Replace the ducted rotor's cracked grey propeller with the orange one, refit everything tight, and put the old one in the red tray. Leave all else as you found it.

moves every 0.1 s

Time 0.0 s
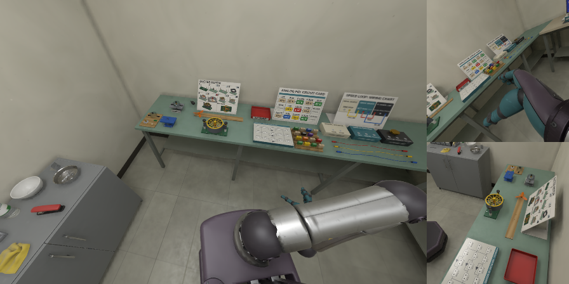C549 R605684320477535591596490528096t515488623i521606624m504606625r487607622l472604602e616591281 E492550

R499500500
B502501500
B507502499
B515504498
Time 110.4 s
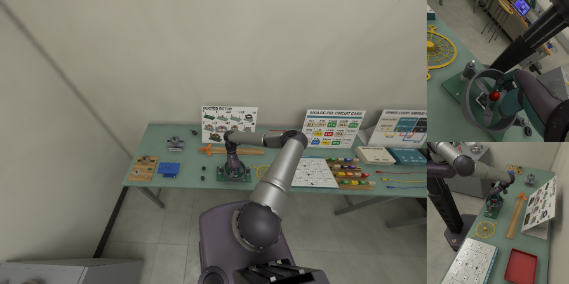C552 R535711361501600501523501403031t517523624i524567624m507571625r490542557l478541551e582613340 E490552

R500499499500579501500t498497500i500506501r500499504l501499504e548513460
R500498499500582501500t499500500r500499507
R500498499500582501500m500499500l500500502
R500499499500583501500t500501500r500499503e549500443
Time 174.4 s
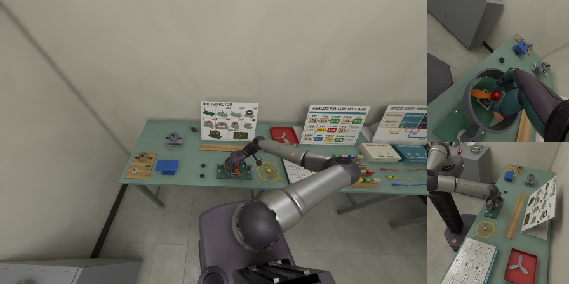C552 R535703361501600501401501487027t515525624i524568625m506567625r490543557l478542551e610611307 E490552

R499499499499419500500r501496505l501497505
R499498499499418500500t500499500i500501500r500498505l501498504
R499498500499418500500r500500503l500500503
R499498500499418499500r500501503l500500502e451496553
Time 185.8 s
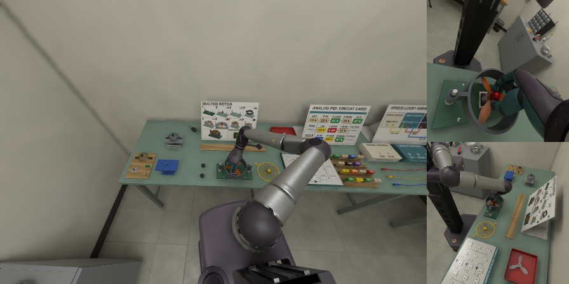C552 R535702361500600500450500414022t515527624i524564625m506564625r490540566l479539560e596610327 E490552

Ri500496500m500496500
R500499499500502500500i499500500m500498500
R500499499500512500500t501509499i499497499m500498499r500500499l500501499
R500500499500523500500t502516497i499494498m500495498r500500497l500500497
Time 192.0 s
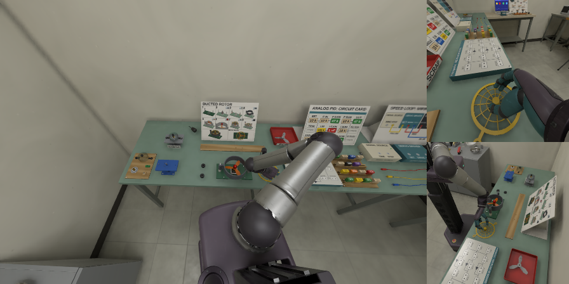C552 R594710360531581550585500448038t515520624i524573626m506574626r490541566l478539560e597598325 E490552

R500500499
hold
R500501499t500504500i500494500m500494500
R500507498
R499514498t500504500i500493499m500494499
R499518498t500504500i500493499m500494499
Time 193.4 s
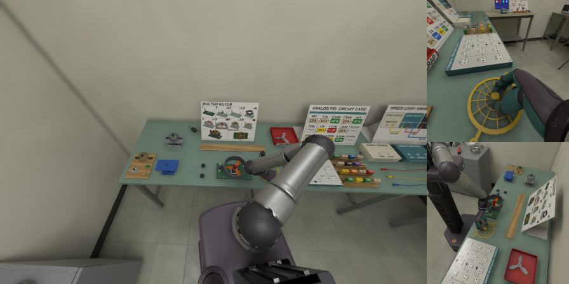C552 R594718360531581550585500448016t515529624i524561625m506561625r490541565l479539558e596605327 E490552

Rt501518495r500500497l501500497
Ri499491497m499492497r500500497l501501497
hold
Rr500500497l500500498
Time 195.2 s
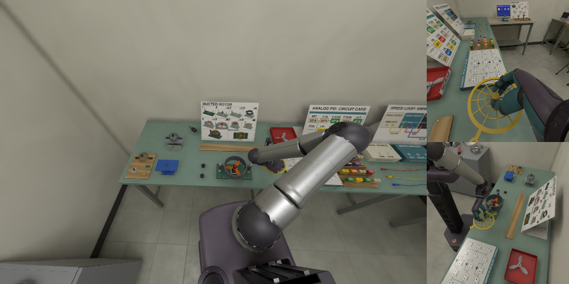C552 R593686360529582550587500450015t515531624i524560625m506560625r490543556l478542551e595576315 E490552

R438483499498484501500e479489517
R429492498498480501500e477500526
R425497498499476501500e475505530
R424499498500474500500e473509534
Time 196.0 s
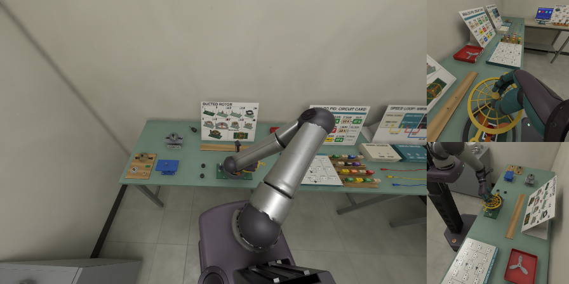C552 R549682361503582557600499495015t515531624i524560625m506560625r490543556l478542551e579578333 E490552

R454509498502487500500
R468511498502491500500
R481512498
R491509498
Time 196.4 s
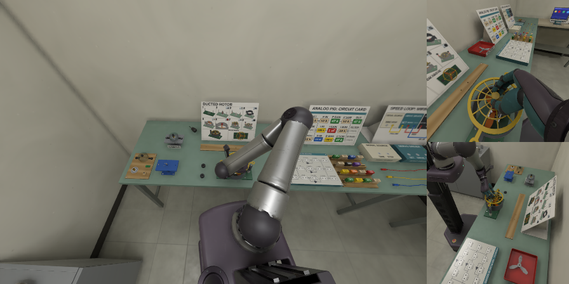C552 R537685360497581558600499507015t515531624i524560625m506560625r490543556l478542551e571584341 E490552

R496506499
R499503499500499501500
hold
hold
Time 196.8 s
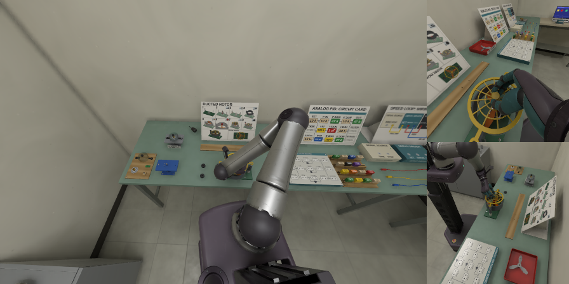C552 R536687360495581558600500508015t515531624i524560625m506560625r490543556l478542551e570586342 E490552

R500499499500500500500
hold
hold
R501500499499501500500
R501501500
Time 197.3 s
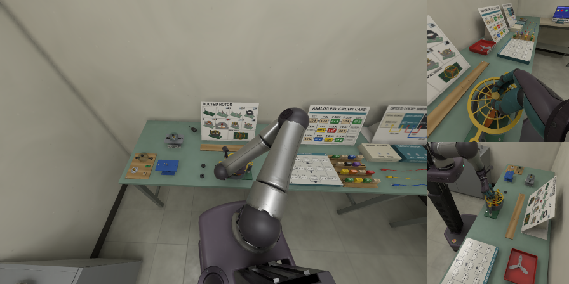C552 R536687360496581558600500508015t515531624i524560625m506560625r490543556l478542551e570586342 E490552

R501504500499501499500
R501506500
R501510499
R500512499
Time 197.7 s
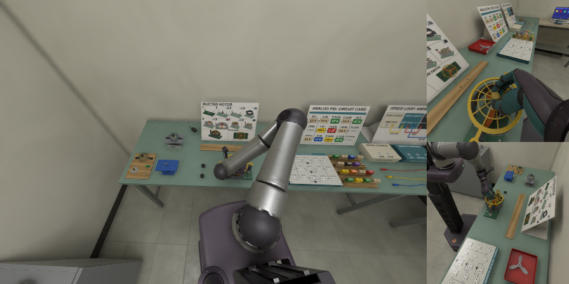C552 R536689361497582557600499507015t515531624i524560625m506560625r490543556l478542551e569587343 E490552

R500513499
R500514499e500515505
R500512499
R501509499
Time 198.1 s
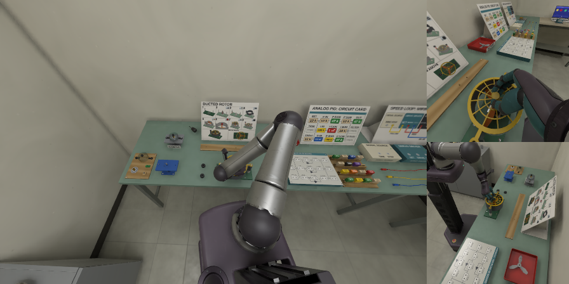C552 R536693361497582557600499507015t515531624i524560625m506560625r490543556l478542551e569591344 E490552

R501506499
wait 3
Rt501513496i498493498m500494498
Rt500504499i499498499m500498499
R500499499t500499500i500501500m500501500
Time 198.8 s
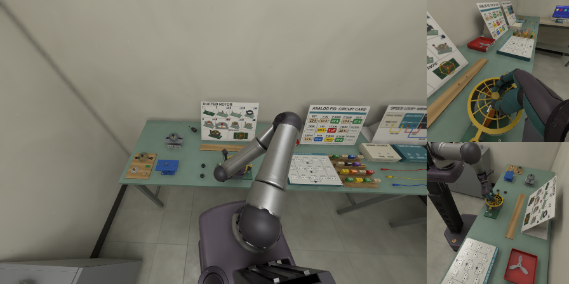C552 R536694361497582557600499507016t515530624i524561625m506561625r490543556l478542551e569593345 E490552

R500498499t500497500i501503500m500503500
R500496499t500495500i501505500m500505500
R500491499t500486500i500514500m500515500r500500503l500499504
R498480499t500490500m500513500r500499504l500499503
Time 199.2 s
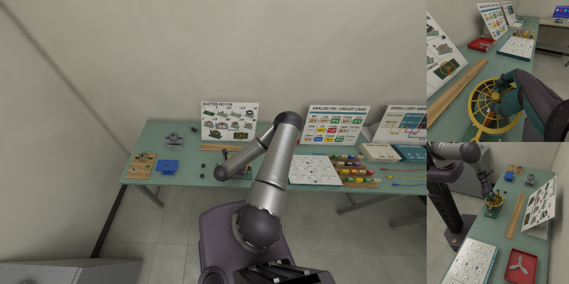C552 R536693360497582557600499507030t515523624i525568625m506568625r490542557l478541552e569592344 E490552

R493470498500499500500r500498507l501498505
R474468495498494496500i499503500l500500503
R453473492496486491500r500501503l500500503e459488512
R434482491492470481500r500500502l500500502e435494521
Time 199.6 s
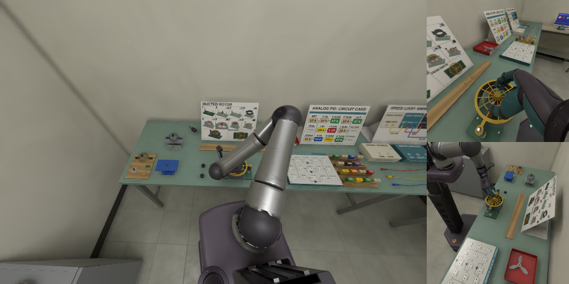C552 R527684359496583555599494516045t515517624i524576625m506577625r490541564l478540557e564585344 E490552

R424490490488454473500r500500502e421494519
R420495490486442468500l500500501e421486513
R420498489484435468500r500499501l501500501e428479501
R423506489484432470500e443477495
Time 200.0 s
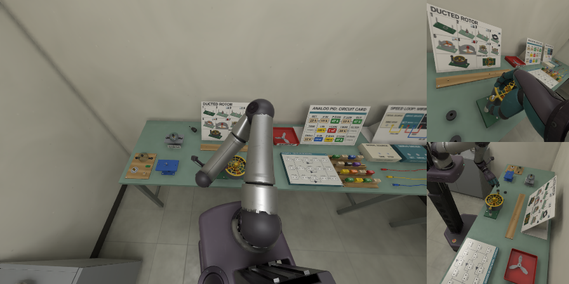C552 R503683356496592538567474570045t515517624i524577625m506577625r490540566l479540559e541582349 E490552

R428517490484430473500e459479493
R441536492483428477500l500499501e479489495
R455551495483427481500e497498499
R471559497482425486500e517503501
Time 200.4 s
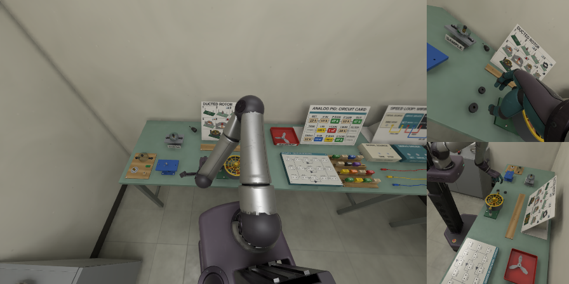C552 R484694354499598518494482598045t515517624i524577625m506577625r490540566l479539559e531577348 E490552

R485558498482427490500e530507502
R496550498485439493500e535511504
R503539498489454496500e530515504
R505527498493472498500e522515504
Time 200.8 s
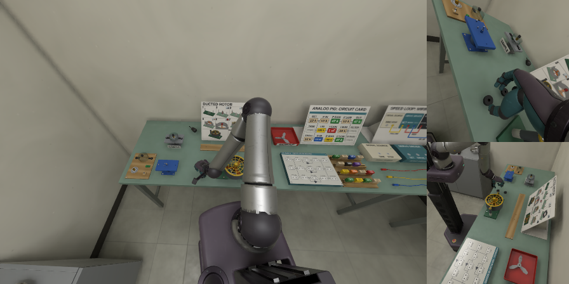C552 R481709353500600502435498576045t515517624i524577625m506577625r490540566l479539560e538580348 E490552

R505517499
R503509499
hold
hold
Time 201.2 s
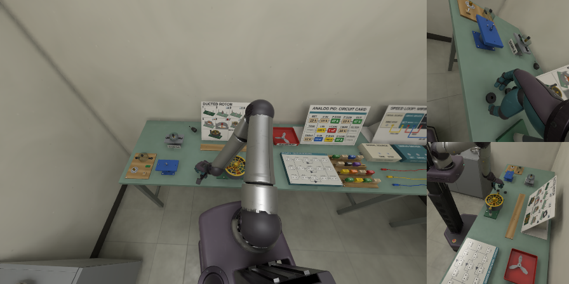C552 R481713353500600500430500571045t515517624i524577625m506577625r490540566l479539560e542583349 E490552

hold
hold
R502506499t500505500i500496500m500496500
R502512499
R502517499i500496500m500496500
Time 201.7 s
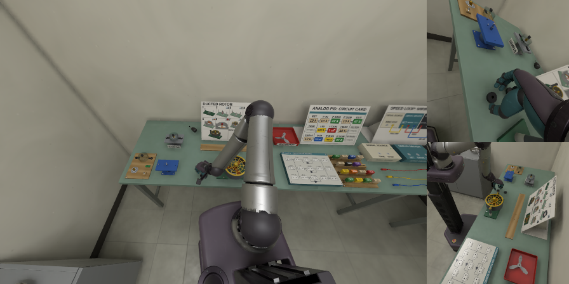C552 R482714353500600500430500571039t515520624i523574625m506574625r490540566l479539560e542585350 E490552

R501517499t500504500i500496500m500496500
R501513499m500496500
R501508499t500503500i500496500m501496500
Rt500503500i500496500m501496500
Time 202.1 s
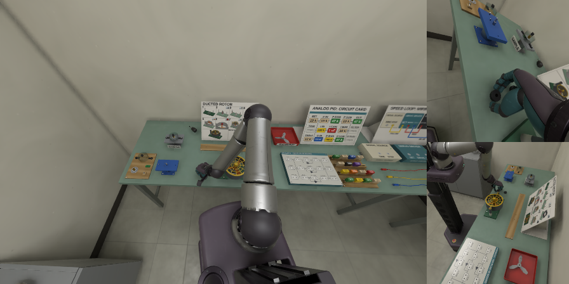C552 R482719353500600500430500571030t515524624i523569625m506569625r490540566l479539560e542589351 E490552

Rt500504500m500496500
Rt500504500i500496500m500496500
Rt500501500m500499500
Rt500499500i500499500m500501500
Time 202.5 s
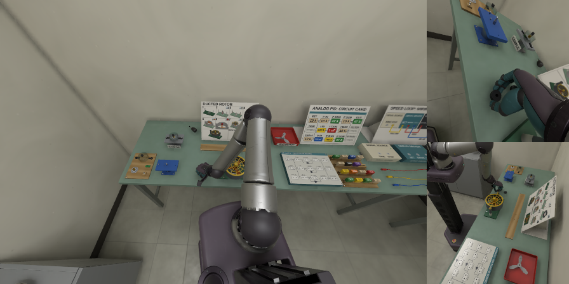C552 R482719353500600500430500571025t515526624i524565625m507566625r490540566l479539560e542590352 E490552

Rt500507498m500497499l500500499
Rt501514497i499496499m499494498r500500497l501500498
Rt501513497l501500497
Ri499494498m500494498r500500497
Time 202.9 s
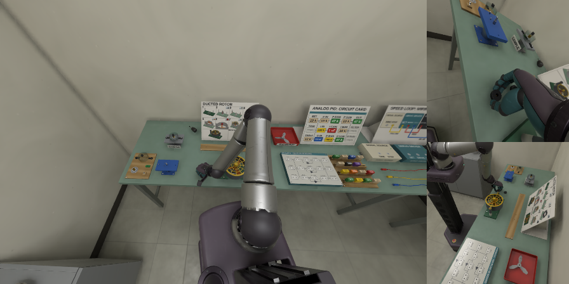C552 R482719353500600500430500571022t515529624i523566625m506566625r490540564l479539557e542590352 E490552

Rm500493498r500500497l501500497
R500498499r500500497
R500491499t501512497r500500497l500500498
R500480499r500500497l500500498
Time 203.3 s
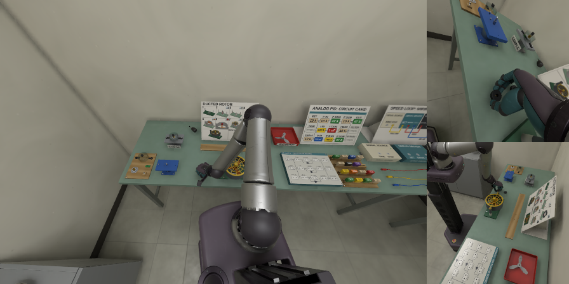C552 R482719353500600500430500571022t515528624i523565625m506565625r491540561l480539555e542589351 E490552

R501463500500496500500
R502447499500489500500r499501498l500501498
R507433500500478501500
R515428500500467500500t500512497l500501499
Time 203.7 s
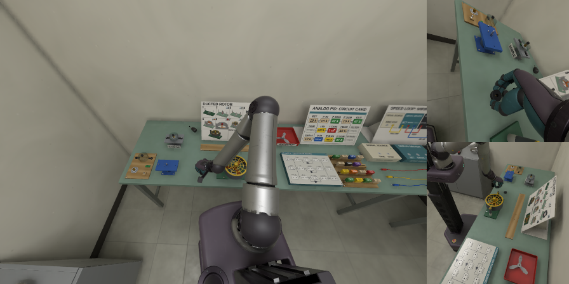C552 R482705353500600500423500564022t515528624i523565625m506565625r490540558l479540552e545575345 E490552

R528436501500457500500t501514496i499494498m500492497r500501499l500501499
R541449502500451499500t501516496i499493499l500501499e606500454
R555464505500446499500r500502499l500501499e615532457
R568477508500441500500i499493498m500491497e605554461
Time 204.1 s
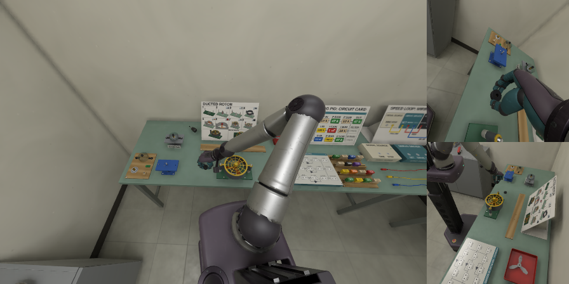C552 R491688353501600499402501522022t515529624i523565625m506565625r490541557l478541551e572569332 E490552

R576487510500437501500l500501500e584562469
R582494510500434501500
R584497509500432501500
R585499508499431501500
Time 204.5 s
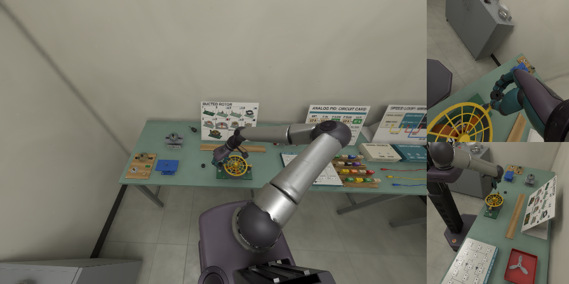C552 R511685356501600501407501464022t515529624i523565625m507565625r490542556l478542551e593585323 E490552

R584499508499430500500
R584499507498430500500
R581500507498432499500e494506509
R575501507498438499500e496504506
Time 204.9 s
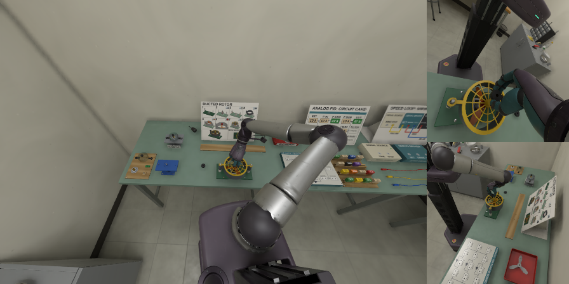C552 R540685358499600501464501407022t515529624i523565625m507565625r490542556l478542551e594590325 E490552

R564504506498448499500e498501503
R550508504499462499500
R534511502499474499500
R520511501
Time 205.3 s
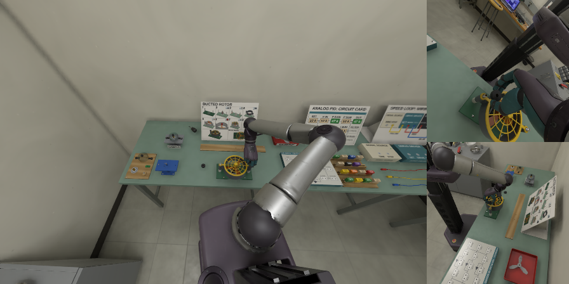C552 R557687360499600500510500401022t515529624i523565625m507565625r490542556l478542551e594590325 E490552

R509509500
hold
hold
hold
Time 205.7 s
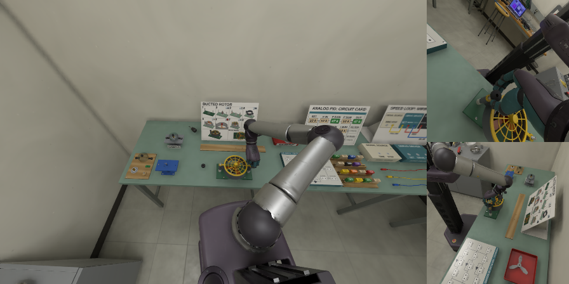C552 R559689360500600500516500401022t515529624i523565625m507565625r490542556l478542551e593591326 E490552

R500500499
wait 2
R500501499
R500503500
R500506500
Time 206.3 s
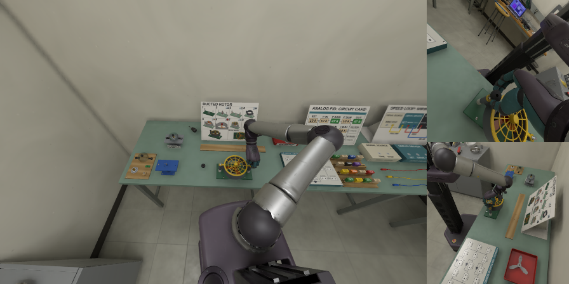C552 R560689360500600500516500401022t515529624i523565625m507565625r490542556l478542551e593592326 E490552

R500508500
R500509499
R500509499
R500508499
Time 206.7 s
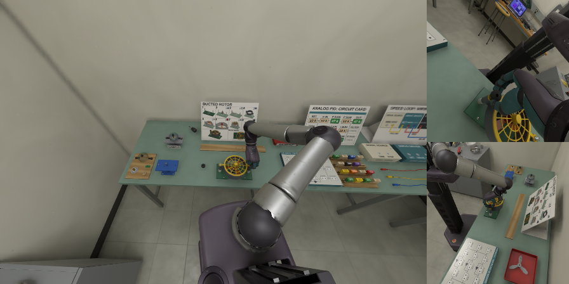C552 R560692361500600500516500401022t515529624i523565625m507565625r490542556l478542551e593593327 E490552

R500506499500502500500
R500503499500511500500
R500501499500525500500e510506491
R500501499501544500500
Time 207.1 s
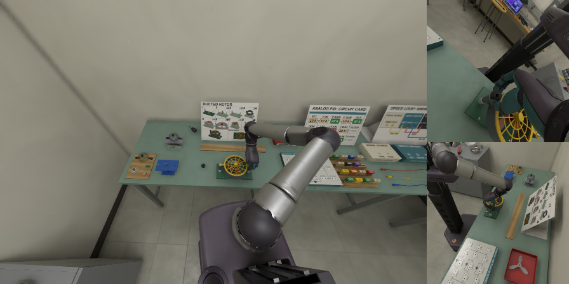C552 R560694361500600500507500400021t515529624i523564625m507565625r490542556l478542551e594595327 E490552

R500501498501561500500e527510471
R500500498500572500500
R500500498500578500500
R500500498500580501500e535499444
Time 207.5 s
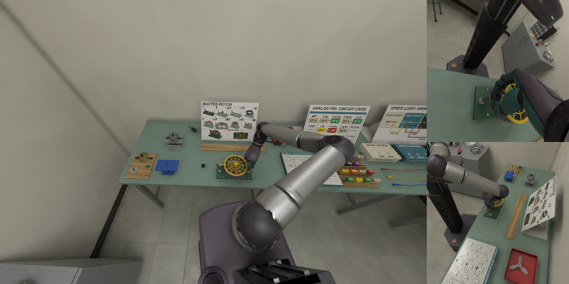C552 R560693360501600500443501418021t515529624i523564625m507565625r490542556l478542551e602596317 E490552

R500500498500581501500
R500500498500581501500
R500500499500581501500
R499500499500582501500
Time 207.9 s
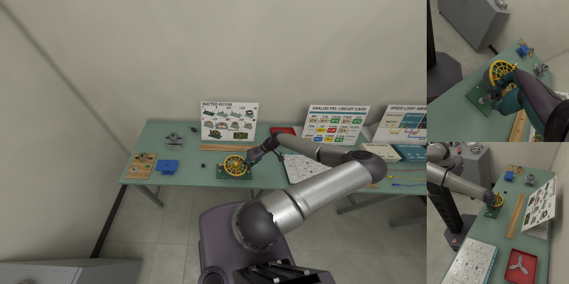C552 R559694360501600500401501489021t515529624i523564625m507565625r490542556l478542551e611592299 E490552

R499500499501582501500
R499501499501582501500
R498501499501581501500
R498500499501581501500t502516495i500495499r500501499
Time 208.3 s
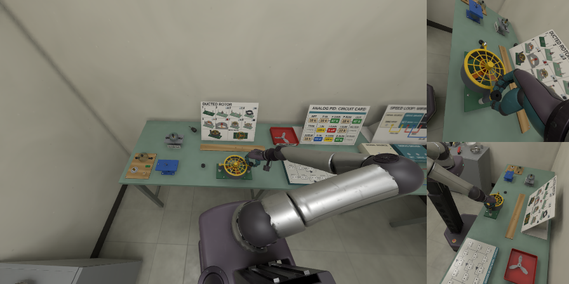C552 R559694361500600499427500568021t515528624i523563624m507565625r490542556l478542551e608578291 E490552

R498500499500581500500e446447553
R500500500500582499500
R501500499500582498500t505519495i500498500m499493497e443477567
R502500498500582497500
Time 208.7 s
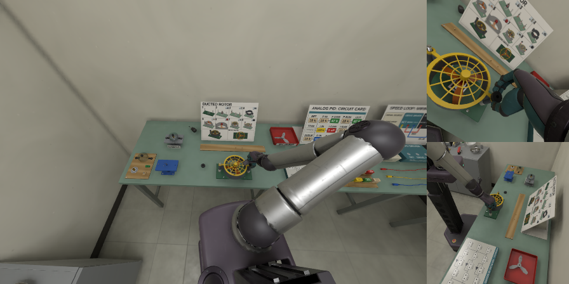C552 R558694361497600500505500600021t512526624i524561624m506563625r490543556l478542551e592564307 E490552

R502500498499581497500t507519495e452503560
R501500498499581497500
R500500498499580498500e465517547
R499500498499581498500
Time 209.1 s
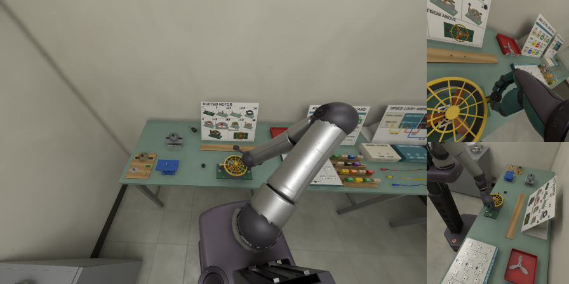C552 R560694361499600501579500562021t514527624i524562625m506563624r490543556l478542551e580566324 E490552

R499501498499581499500e484526531
R499500499498581500500
R499500499498581500500
R499500499499581500500
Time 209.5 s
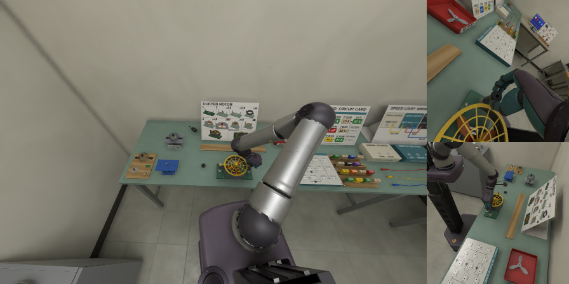C552 R560694361500600501598500481021t515527624i524562625m506564624r490543556l478542551e577573332 E490552

R499500499499581500500e513529508
R499500499499581501500i499496498
R500500499499581501500
R500500499500581501500
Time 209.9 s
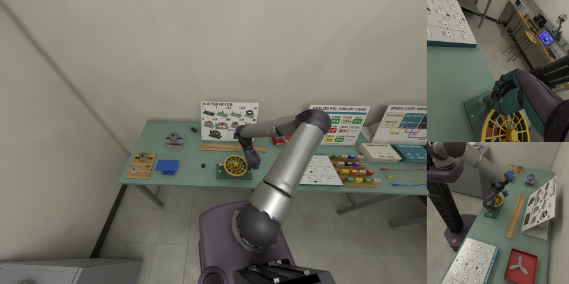C552 R560694360500600501549500413021t516529624i524564625m506565625r490543556l478542551e581581333 E490552

R501500499500581501500
R501500499500581501500
R501501499500581501500e547518461
R500501499500581501500e558528446
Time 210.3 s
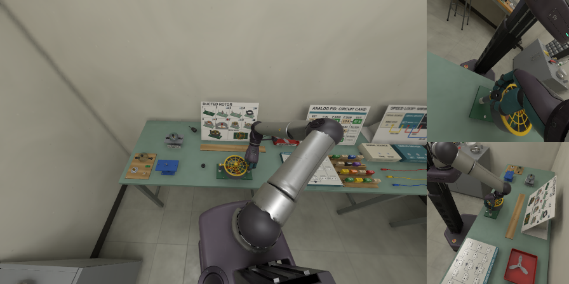C552 R560694360501600501467501406021t516529624i524564625m506565625r490543556l478542551e591585326 E490552

R500501498500581501500e564535431
R500500498500581501500t501516495e560534421
R500500498500578501500e548525422
R500499499500558501500
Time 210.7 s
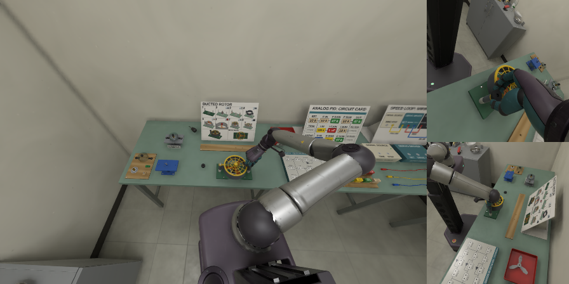C552 R560694360501600500412501453021t516529624i524564624m506565625r490543556l478542551e609594305 E490552

hold
hold
R500500499501506501500
hold
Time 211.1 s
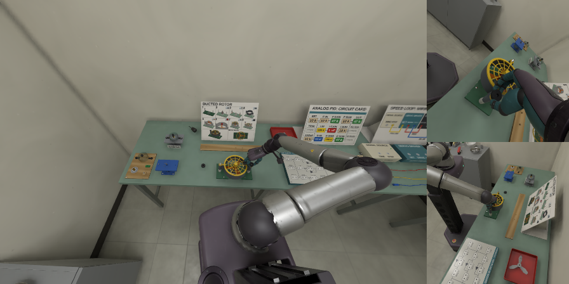C552 R560694360500600500400500491021t516529624i524564625m506566625r490543556l478542551e612596296 E490552

R500500499
hold
Rt501511497i499495499m500493498
Rt500504499i500498499m500497499
R499500499500498500500t500499500i500501500m500501500
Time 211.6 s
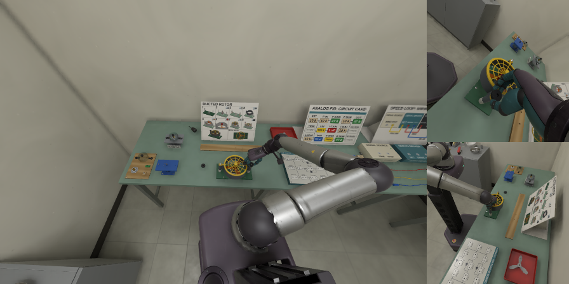C552 R560694360500600500400500492022t516529624i524565625m506566625r490543556l478542551e613596296 E490552

R499500499500488500500t500497500i500503500m500503500
R499500499500475499500t500495500i500505500m500505500
R499500500500456499500
R499499500500440499500t500497500m500502500r500498502l500499502
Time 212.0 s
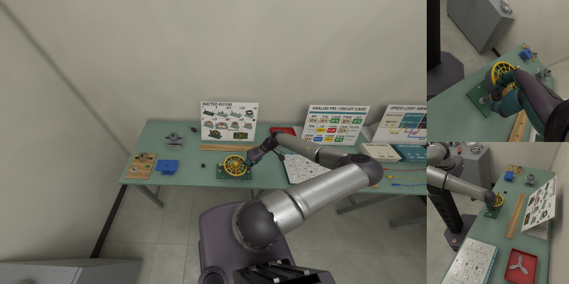C552 R560694360500600501407500464032t516524624i524570625m506571625r490543556l478542551e611597301 E490552

R499499500499428500500t500498500r500499504
R498498500499422500500i499501500r500497504l501498505
R498498500499420500500r500499506l501499503
R498497500499420499500r500500504
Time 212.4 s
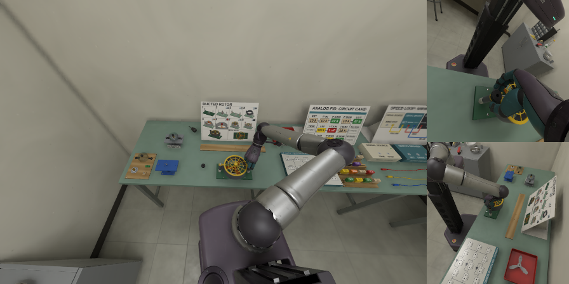C552 R559694360499600501453501412034t515523624i524571625m506571625r490540561l478540555e603599317 E490552

R499497500499420499500r500500504l501499503e467491538
R499498499499419499500
R499498500500419499500r500500502
R499499500500419499500i500501500l500500502e479480515
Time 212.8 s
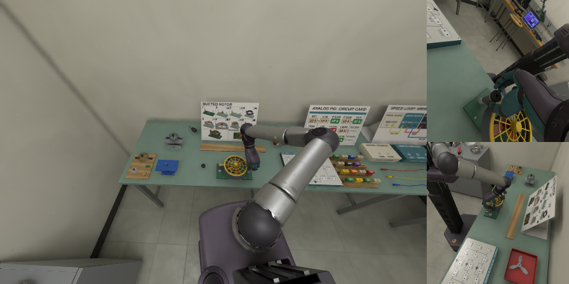C552 R560694360499600500535501406034t515522624i523571625m506571625r490540565l479539558e594596327 E490552

R499498499500419499500r500500501
R500499499500419499500
R499498499500419499500e495472493
R499499499500419499500
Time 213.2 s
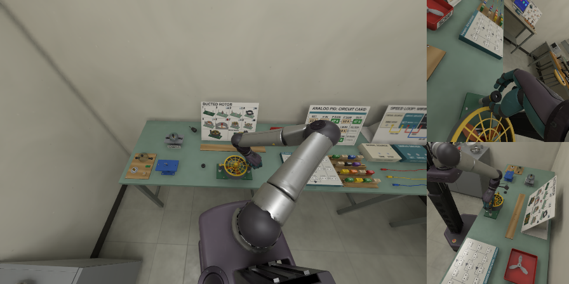C552 R560694360499600500597501476034t515522624i523572625m506571625r490540566l479539560e590588328 E490552

R499499499500419499500e507470477
R498499498500420499500
R498499498500420500500e517468460
R498498497500420500500t499500500
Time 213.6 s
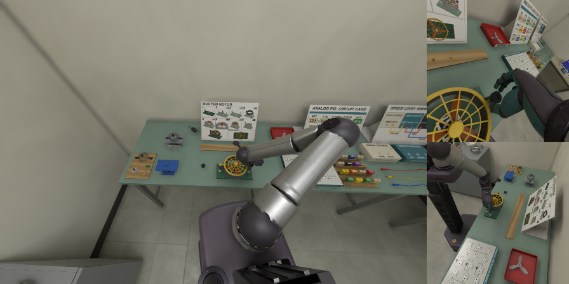C552 R560694361500600500582500558035t516522624i523572625m506571625r490540566l479539560e592578321 E490552

R498498496500419500500e523472444
R498498496500419500500e523477441
R499499495501419500500
R500499495501419500500
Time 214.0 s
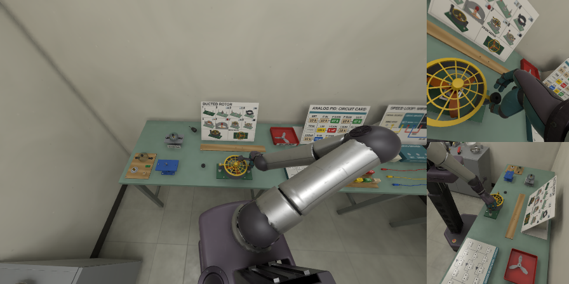C552 R559693362500600500510500600036t515521624i523572625m506571625r490540566l479539560e598570305 E490552

R501500494500419500500
R502500494500419500500
R504500495499419500500e524528480
R505500496499419500500t498502500e520535497
